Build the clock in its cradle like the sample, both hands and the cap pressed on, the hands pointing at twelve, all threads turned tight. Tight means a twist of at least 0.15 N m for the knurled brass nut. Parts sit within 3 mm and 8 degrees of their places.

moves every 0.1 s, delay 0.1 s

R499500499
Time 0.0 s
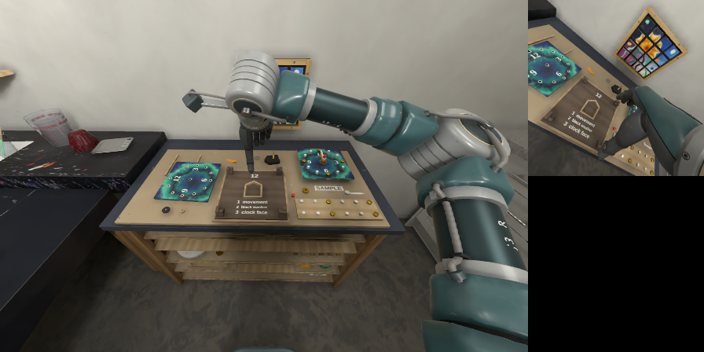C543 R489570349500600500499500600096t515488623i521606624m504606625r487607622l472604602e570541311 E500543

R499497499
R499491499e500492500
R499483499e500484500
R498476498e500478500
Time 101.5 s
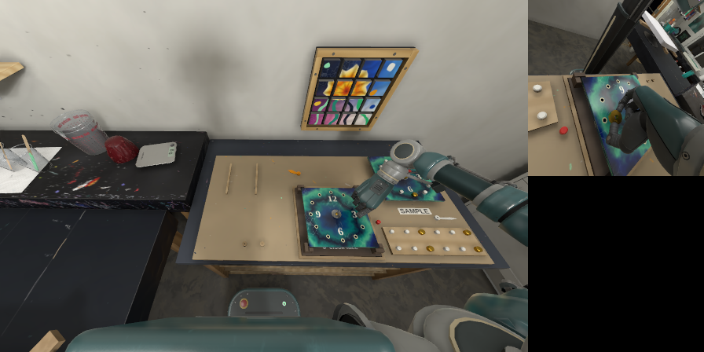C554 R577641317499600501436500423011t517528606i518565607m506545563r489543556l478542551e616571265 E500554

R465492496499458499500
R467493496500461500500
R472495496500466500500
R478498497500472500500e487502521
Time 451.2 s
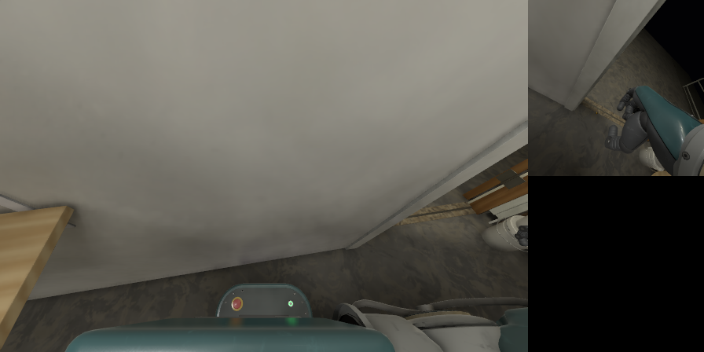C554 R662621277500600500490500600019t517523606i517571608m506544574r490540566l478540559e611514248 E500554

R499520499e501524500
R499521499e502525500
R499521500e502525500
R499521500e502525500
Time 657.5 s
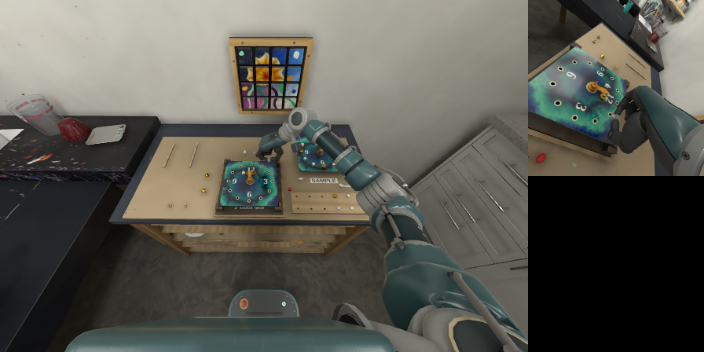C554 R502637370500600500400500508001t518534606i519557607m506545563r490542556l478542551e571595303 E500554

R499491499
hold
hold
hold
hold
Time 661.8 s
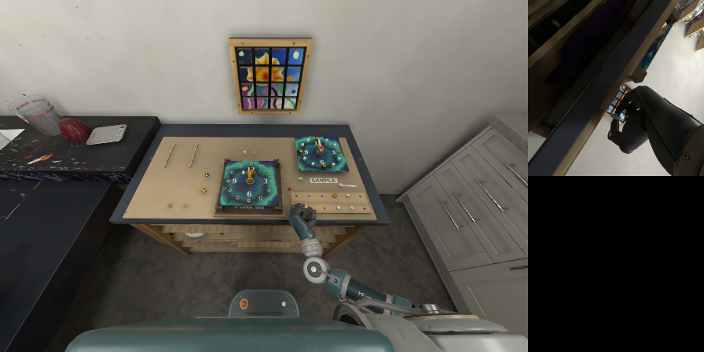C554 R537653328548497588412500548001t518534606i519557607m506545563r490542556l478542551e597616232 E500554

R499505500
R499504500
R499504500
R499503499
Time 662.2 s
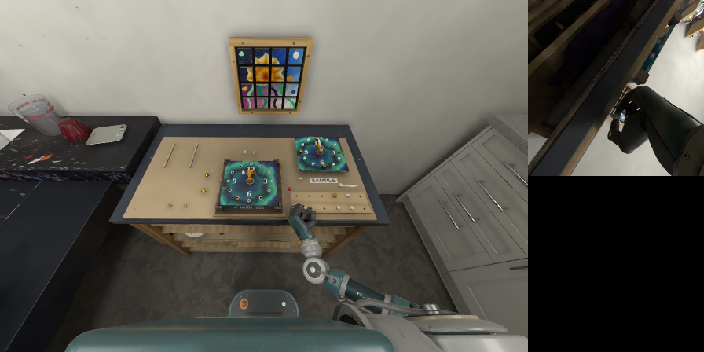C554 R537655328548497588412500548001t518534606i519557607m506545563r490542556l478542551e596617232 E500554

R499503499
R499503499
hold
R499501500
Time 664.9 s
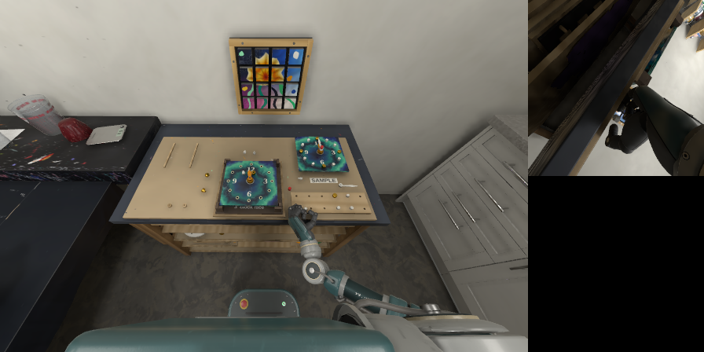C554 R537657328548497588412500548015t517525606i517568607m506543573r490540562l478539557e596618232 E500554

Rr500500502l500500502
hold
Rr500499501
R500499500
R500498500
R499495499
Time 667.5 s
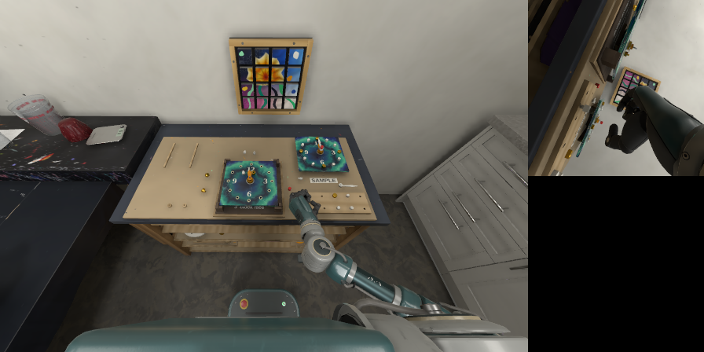C554 R538643331557535574421496562015t517525606i517568607m506544574r490540566l478539559e598616234 E500554

R499490505485507511500
R499490505485507512500
R499491505485507512500
R499492504486508512500
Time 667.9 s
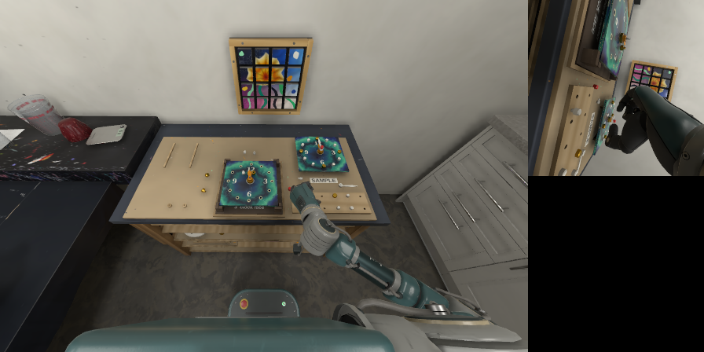C554 R538639333555561556430498571015t517525606i517568607m506544574r490540566l478539559e596617243 E500554

R499493502487508512500
R499496499489509514500
R499498496491509515500e500500504
R499499494492510515500
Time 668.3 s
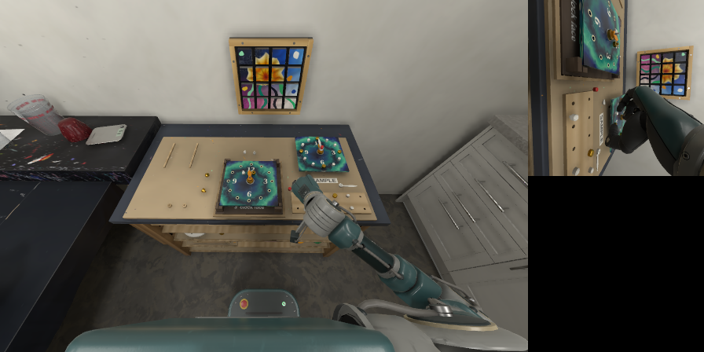C554 R537638332547579538439498580015t517525606i517568607m506544574r490540566l478539559e594619247 E500554

R500499494492510515500
R500500494492510516500
R500501494492510515500
R500501494492510515500
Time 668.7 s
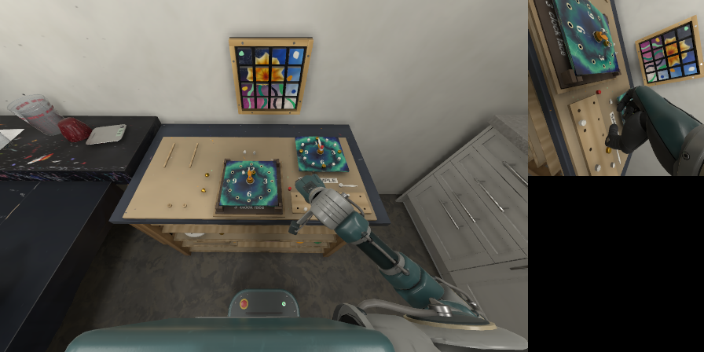C554 R537639330535591525451495587015t517525606i517568607m506544574r490540566l478539559e593619247 E500554

R500500495492510515500
R500500495492509515500
R500501495493509514500
R500501495493509513500
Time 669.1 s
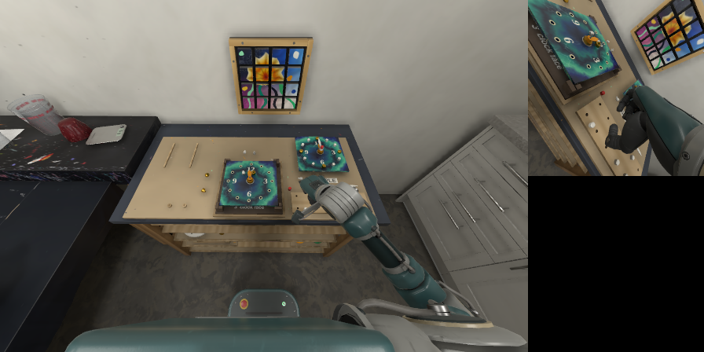C554 R537639327517598510464497593015t517525606i517568607m506544574r490540566l478539559e592620245 E500554

R500501495494508511500
R499500496495506509500
R499500497497504507500
R499500498498502504500
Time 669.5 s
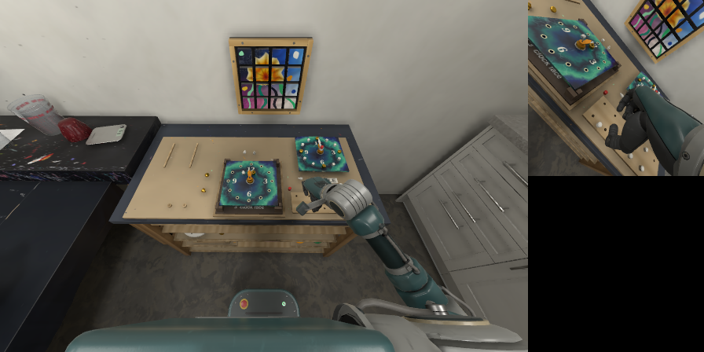C554 R536640326502600501474500597015t517525606i517568607m506544574r490540566l478539559e591621242 E500554

hold
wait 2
Rt500500502i500501503m500500501
Rt501494509i500509511m499500512
Rt500481517i500523517m498514535
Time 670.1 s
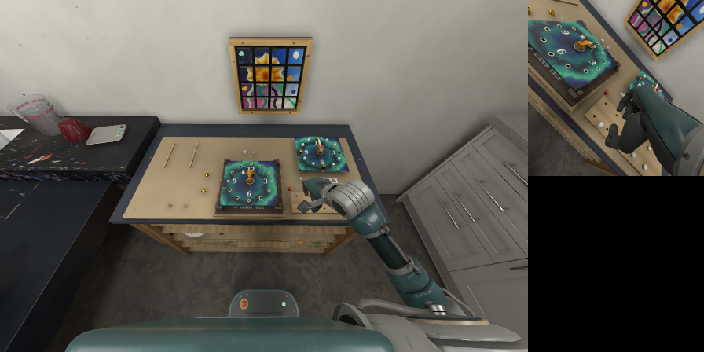C554 R536640325500600500475500597016t517525608i517569610m506544575r490540566l478539559e591622242 E500554

Rt500471515i504531513m499537546
Rt498472507i506523505m501557535
Rt498482500i506509500m502541516
Rt498491498i503505499m501526501
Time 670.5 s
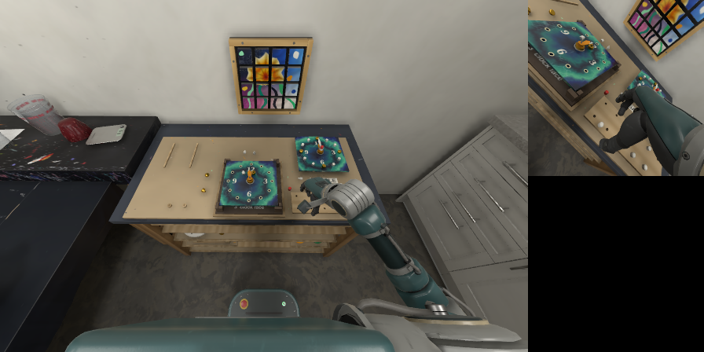C554 R536640325500600500475500597088t517493624i521602625m506590626r490540566l478539559e591622242 E500554

Rm500511498
hold
hold
R499501499500501500500t500507501i500499500m500498500
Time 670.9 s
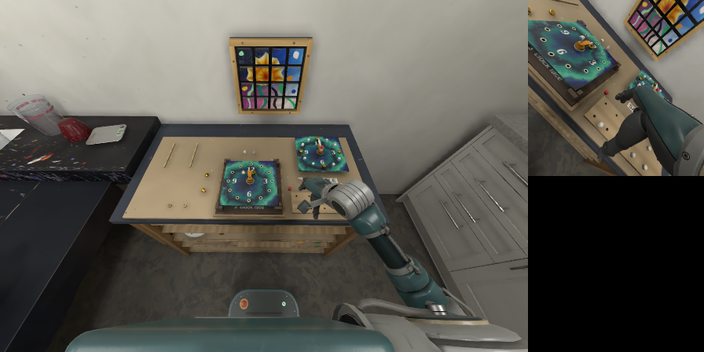C554 R536640325500600500475500597096t515488623i523604625m506606625r490540566l478539559e591622242 E500554

R499503499500502500500t500512501i500493500m500492500
R499504499500503500500t500516501i501490500m500487500
R499504499500504500500t499514500i501491499m500487500
R499504499500504500500t499513500i500490499m500487500
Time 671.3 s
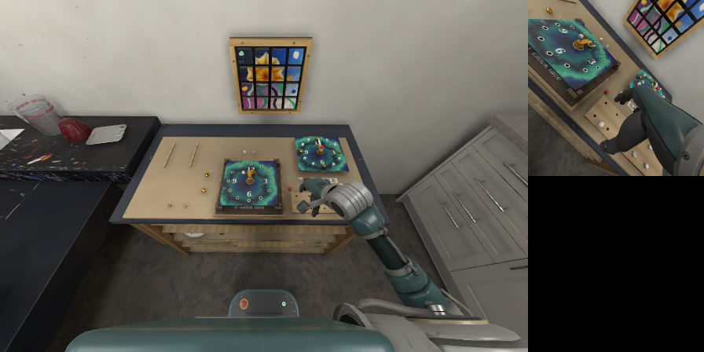C554 R536641325500600500478500598077t515502624i524594626m506596625r490540566l478539559e590623241 E500554

R499505499500504500500t500513500i500488500m500488500
R499505499501504499500t500513500i500487500m500488500
R499505499501504499500t500511500i500487500m500488500
R499505499500505500500t500509500i500488500m500488500
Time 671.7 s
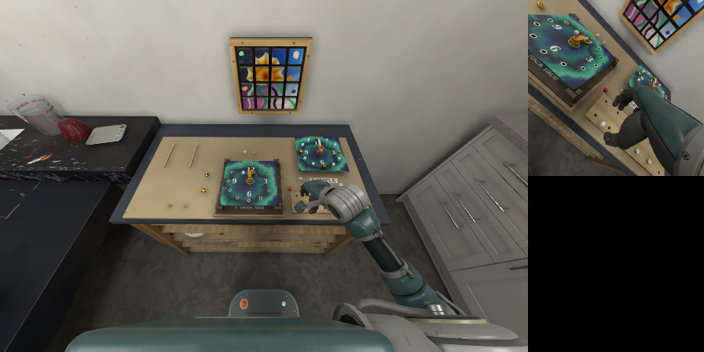C554 R536643325500600500484500599046t515518624i524579625m506580625r490540566l478539559e588624239 E500554

R499506499500505500500t500499500i500499500m500499500
R499506498500505500500t501504499i500498499m500498499r500500499l500501499
R499506498500504500500t500502500i500496500m500496500r499500500l501500500
R499505499500504500500t500502500i500498500m500498500
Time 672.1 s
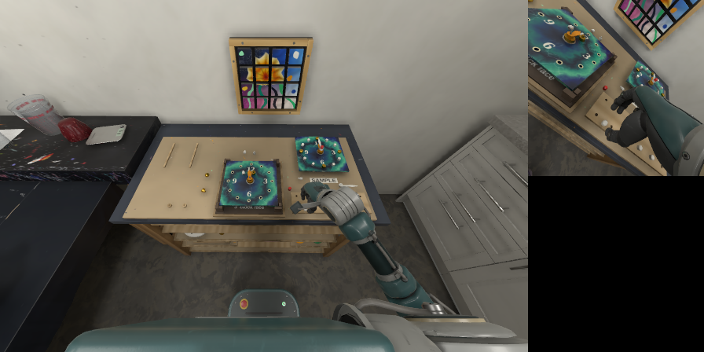C554 R536646325500600500491500600034t515523624i524572625m506573625r490540565l478539559e585626238 E500554

R499505499500504500500t500506499i499496500m500497500r500500498l500500499
R499505499500504500500t500499500i500501500m500501500r501500500l500500501
R499504499500503500500t500503500i500498500m500498500l500501500
R499504499500503500500t500498501r500500501l500500501
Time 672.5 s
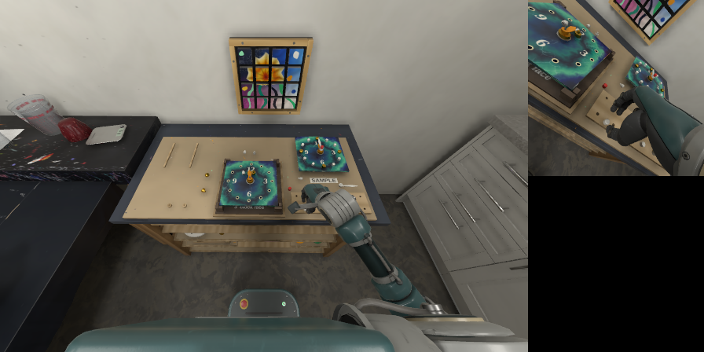C554 R536648325500600500496500600028t515526624i523569625m506570625r490540565l479539559e583627237 E500554

R499503499500503500500t500502500i500499500m500499500
R499503499500503500500t501507498i500496499m500496499r499500498l500500498
R499502499t500499500i500501500m500499500r500500501l501500500
R499501499500501499500i500501501r500500501
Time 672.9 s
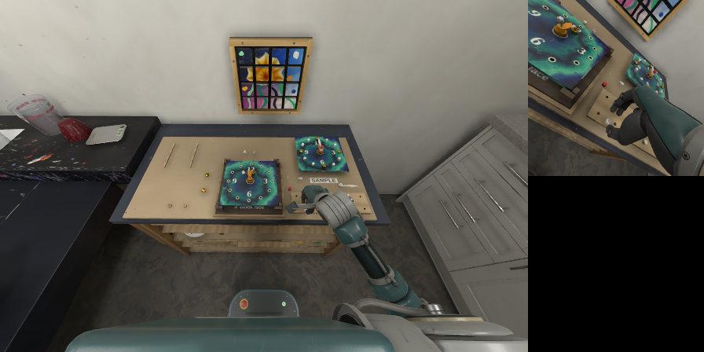C554 R536649325499600500500500600024t515529624i524567625m506568625r490540565l478539559e582628236 E500554

Ri500502501l500500501
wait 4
R499500499
hold
hold
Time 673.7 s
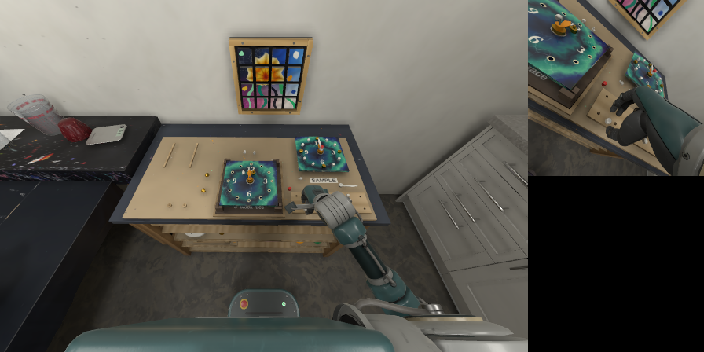C554 R536650325500600500501500600027t515526624i524568626m506568625r490540566l478539560e582628236 E500554

R499506500501500500500t500501500i500498500m500499501
R500512501t500505499i500497499m500499500r500500499
R500514501t500502500i500497500m500499500r500501500
R499511500t500501500i500499500m500499500r500501500
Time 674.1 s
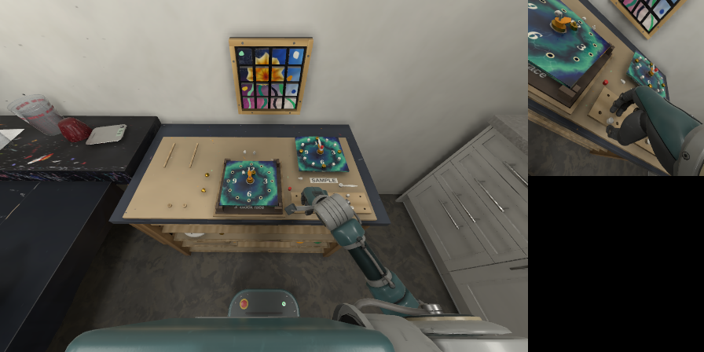C554 R537653325500600500501500600023t515528624i524566625m506567625r490540566l478539559e582628235 E500554

Rt500505499i500497499m500497499r500500499l501500499
R499502499t500499500i500499500m501500500r500499500l501500500
Rt500504500i500498500m500498500l500500499
Rt500499501i500500501m500499501r500500501l500500501
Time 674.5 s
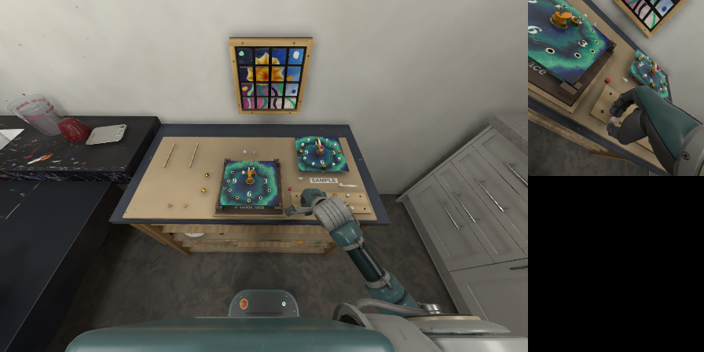C554 R536656325500600500501500600020t515530624i524564625m506565625r490540566l479539559e581628234 E500554

Rt500502500i500499500m500498500l500500501
Rt500498500i500501500m500499500
Rm500501500
Rm500501500
Rt500502500i500497500m500497500
Rt500504500i500495500m500495500
Ri500495500m500495500
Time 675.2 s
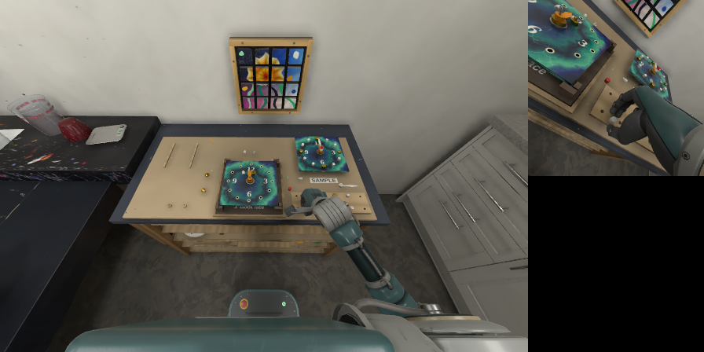C554 R537656325500600500501500600017t515530624i524563625m506563625r490540566l479539560e581628234 E500554

Rt500503500i500495500m500495500
Rt500503500i500495500m500495500
Rt500503500i500495500m500495500
Rt500499500i500495500m500495500
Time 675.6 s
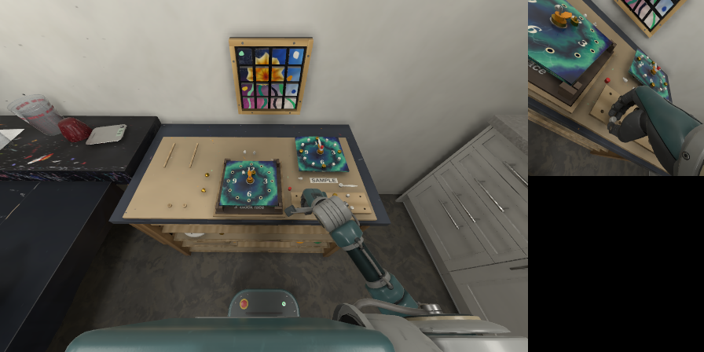C554 R537655325500600500501500600008t515534624i524556626m506557626r490540566l479539560e581628234 E500554

Rt500501500i500498500m500499500
Rt501508498i499497499m500497498r500500499l500500499
Rt501516495i499496497m500495496r500500497l500500497
Rt502518494i498493497m499492496l501500497
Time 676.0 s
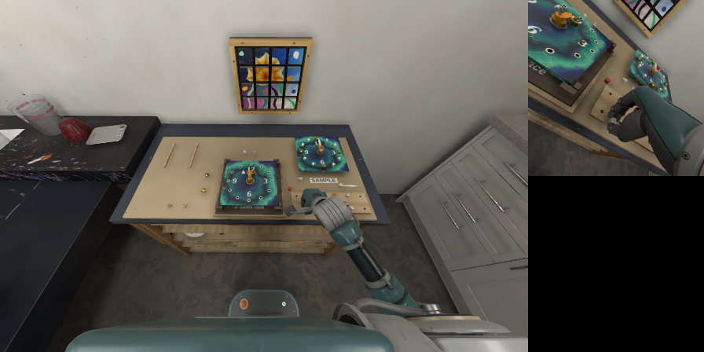C554 R537655325500600500501500600005t515534624i524554626m506555626r490540566l479539559e581628234 E500554

Rt501516494i498493497r500500497
R499499499i498492497m499491496r500500497l501501497
R499497499r500500497
R499494499i498492497r500500497l500500498
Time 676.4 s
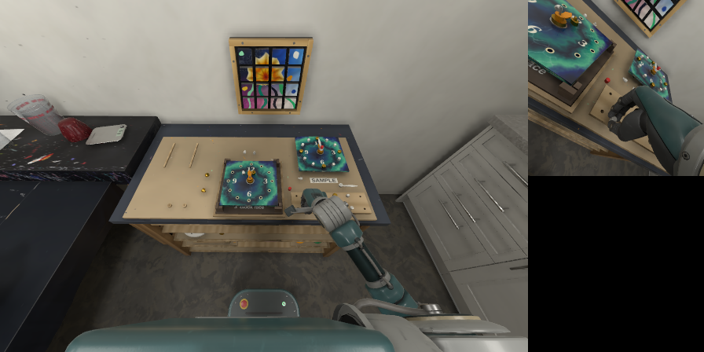C554 R537655325500600500501500600003t516537623i524554625m506555625r490540562l479539556e581628234 E500554

R499490499r500500497l500500498
R500489500
R507492506t500514495r500501498l500501498
R515497513
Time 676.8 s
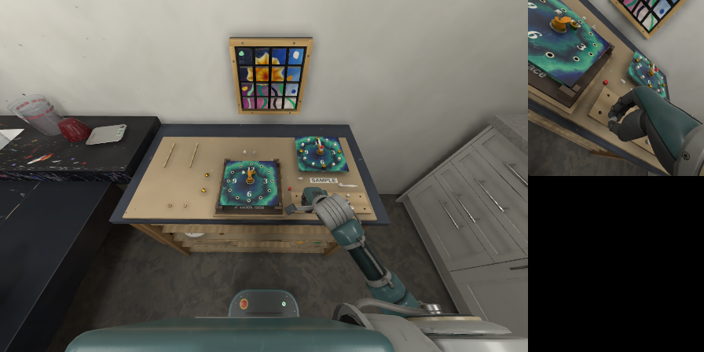C554 R537652325500600500501500600003t516537623i523554625m506555625r491540559l479540553e582628235 E500554

R525500520
R531501525r499501499l500501499
R532502526
R529503524
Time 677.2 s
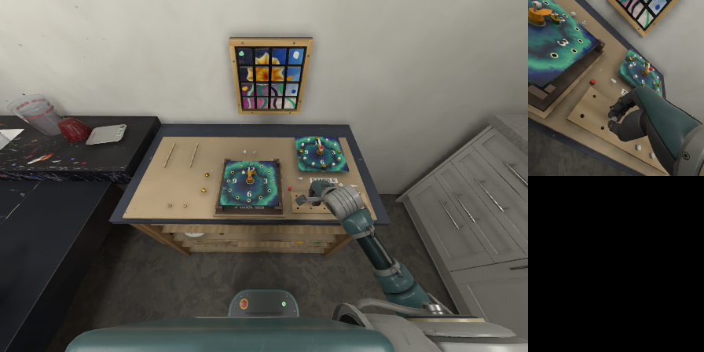C554 R546652333500600500500500600003t516537623i523554625m506555625r490541557l479541552e586625239 E500554

R522503518r500501499
R515502512
R507501505
hold
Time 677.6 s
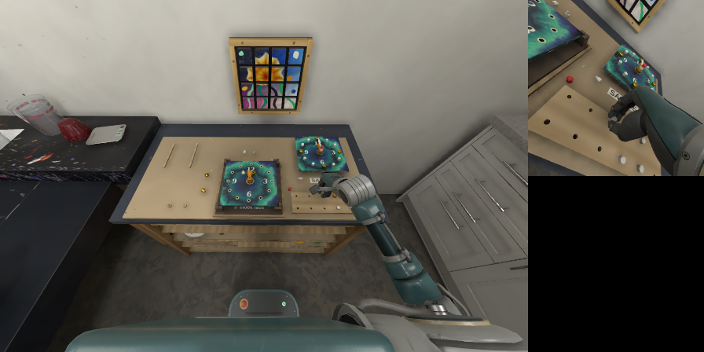C554 R556654341500600500501500600003t516537623i523554625m506555625r490542556l478542551e589623243 E500554

hold
hold
hold
R498501498
R498502497
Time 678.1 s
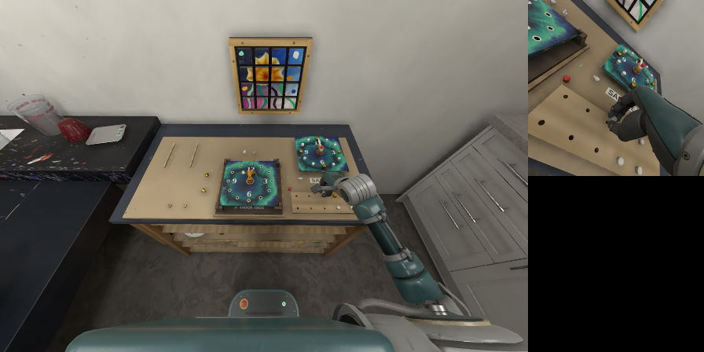C554 R556654342500600500501500600003t516537623i523554625m506555625r490542556l478542551e589623243 E500554

R498504498
R499504499t499514495r500501499
R499504499
R499504499
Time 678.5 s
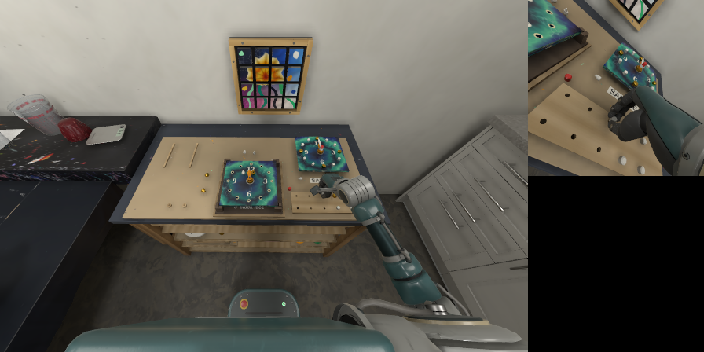C554 R556655341500600500501500600003t515537623i523554625m506555625r490543556l478542551e589623242 E500554

R499504499
R499503499
hold
hold
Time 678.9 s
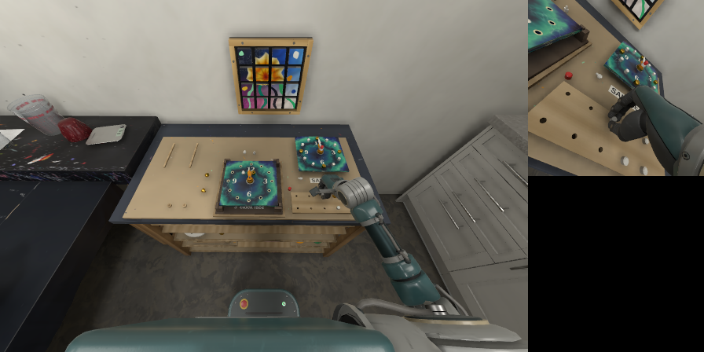C554 R556657341500600500501500600003t515537623i523554625m506555626r490543556l478542551e589623242 E500554

hold
R499500499t500507498i499496499m500495498
Rt501500500i500500501m500499500
R499501499t500499500i500501500m500501500
Rt500499500i500502500m500502500
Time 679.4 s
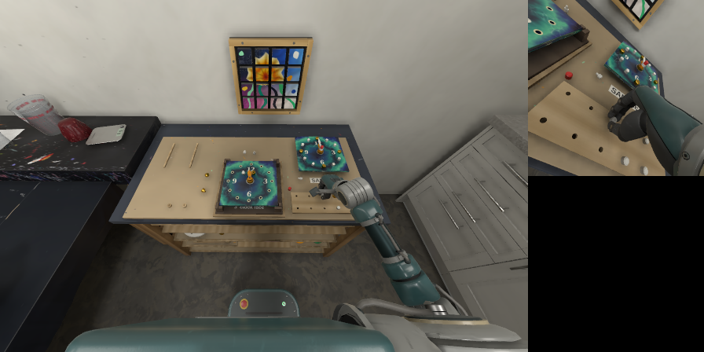C554 R556657341500600500501500600005t515534624i523554626m506556626r490543556l478542551e589623242 E500554

Rt500499500i500503500m500503500
Rt500498500i500504500m500503500
Rt500490500i501514500m500511500r500499504l500498502
R499500499t500487500i501516499m500513499l501497503
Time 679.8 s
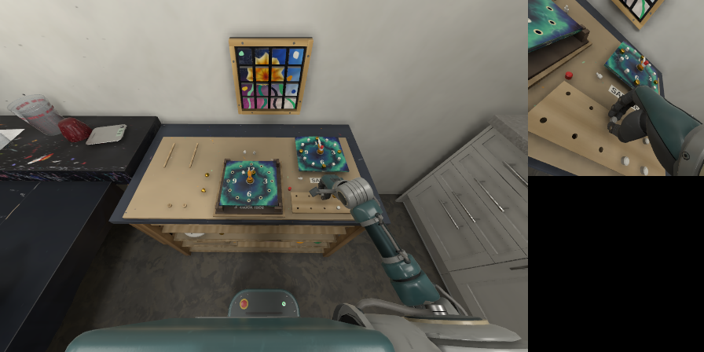C554 R556657341500600500501500600013t515532624i524559625m506561625r490543557l478541552e588623242 E500554

R499497499t500487500i500514499m501512499r500498507l500498505
R499493499t500490501i499505500m501503500
R499488499t500498501i500498501m500498501r500501503l500500502
R499487499t500504501i500496501r500500502l501500502
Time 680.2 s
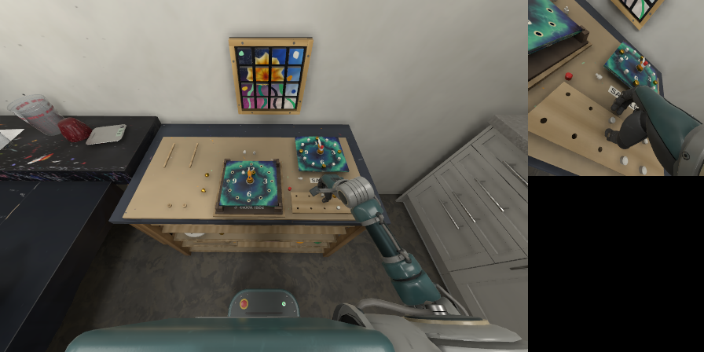C554 R556655341500600500501500600036t515519624i524571625m506570625r490541563l478539556e589623242 E500554

R500489499t500506500m500498500r500500502
R499492499l500500502
Rr500499501l500500502
Rt500501500r500499501
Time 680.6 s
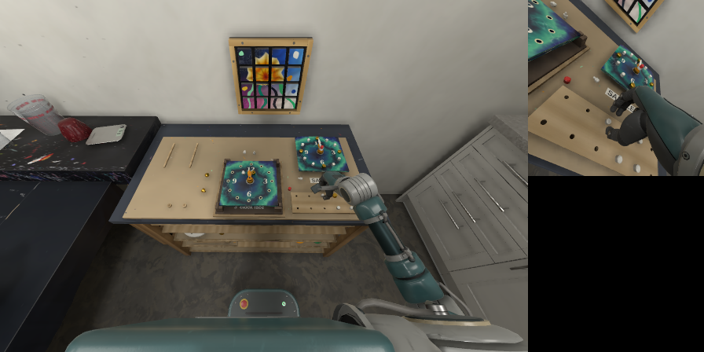C554 R556652341500600500501500600028t515525624i524568626m506568625r490541565l479539558e590622243 E500554

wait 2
Rt500499500i500502500m500499500
Rt500491501i499511502m499491494
Rt500478502i497524502m499479477
Rt500470500i496531499m500478462
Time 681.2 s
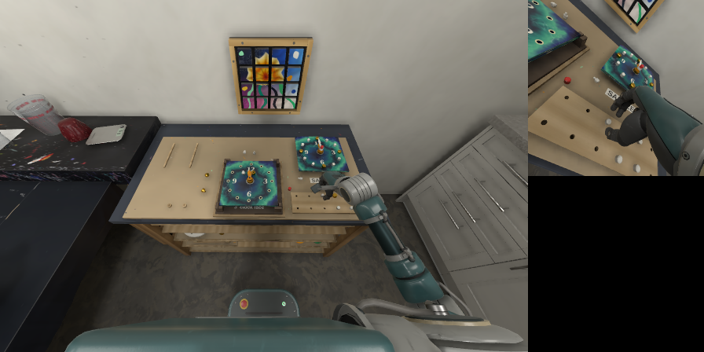C554 R556652341500600500501500600038t515515626i523581628m504556616r490540566l479539559e590622243 E500554

Rt500473497i493524496m502489462
Rm501497475
hold
Rt500497499m500499496
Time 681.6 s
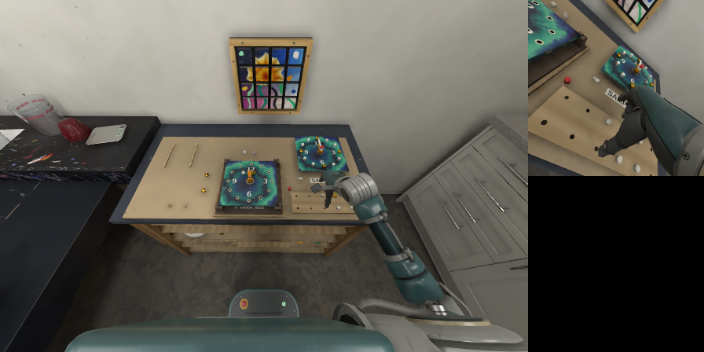C554 R556652341500600500501500600070t515489623i516605624m506544576r490540566l479539559e590622243 E500554

Rm500500498
R495499501t500510501i499495501
R487497504500498500500t500515501i499489501
R478496507500496500500t500514498i500488501
R472495508500495500500t500511492i500487494
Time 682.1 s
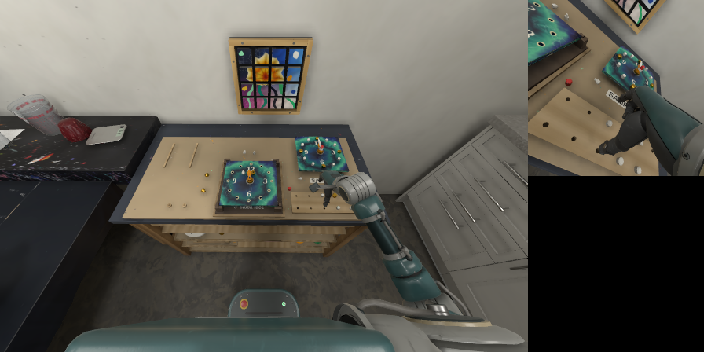C554 R554651342500600500500500600059t515497624i515599625m506544574r490540566l479539559e588623244 E500554

R468494509500494500500t501512484i500487487
R464494510500494500500t501510486i501488484
R461494512500493500500t501511491i502490489
R459493512500493500500t501508497i501494497
